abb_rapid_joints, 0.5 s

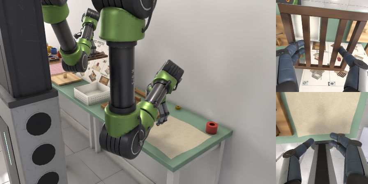R joints -20 -8 120 37 -94 119, 378 -39 113, 0 0 -100, 0 -100 0, 42, tips 0 -30 145, 12 29 147, -12 29 147. L joints 42 26 100 -29 -95 -143, 454 630 246, 0 1 -100, 1 100 1, 87, tips 0 52 145, 12 -52 147, -12 -52 147. Torso joints 657. Base. Camera -292 -703 631, 60 70 -39, 76 -65 1
T_ROB_R: MoveAbsJ [-20.4,-8.3,120.3,37.2,-94.5,119.1], vmax, fine, tool0;
T_ROB_R: g_MoveTo 41.9;
T_ROB_R: Set_thumb [0.0,-30.1,145.5];
T_ROB_R: Set_index [11.5,28.9,146.7];
T_ROB_R: Set_middle [-11.5,28.9,146.7];
T_ROB_L: MoveAbsJ [42.0,26.3,99.6,-28.8,-95.0,-143.5], vmax, fine, tool0;
T_ROB_L: g_MoveTo 87.4;
T_ROB_L: Set_thumb [0.0,52.1,145.3];
T_ROB_L: Set_index [11.5,-52.4,146.6];
T_ROB_L: Set_middle [-11.5,-52.3,146.5];
Set_torso [657.3];
Set_base [0.0,0.0,0.0];

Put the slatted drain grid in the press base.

T_ROB_R: MoveAbsJ [-20.5,-8.3,120.4,37.2,-94.4,119.2], vmax, fine, tool0;
T_ROB_R: g_MoveTo 42.4;
T_ROB_R: Set_thumb [0.0,-30.4,145.5];
T_ROB_R: Set_index [11.5,29.7,147.0];
T_ROB_R: Set_middle [-11.5,29.7,147.0];
T_ROB_L: MoveAbsJ [25.5,21.0,108.9,-36.6,-105.8,-134.8], vmax, fine, tool0;
T_ROB_L: g_MoveTo 71.9;
T_ROB_L: Set_thumb [0.0,33.2,145.2];
T_ROB_L: Set_index [11.5,-36.0,146.6];
T_ROB_L: Set_middle [-11.5,-35.9,146.5];
Set_base [0.0,0.1,0.0];
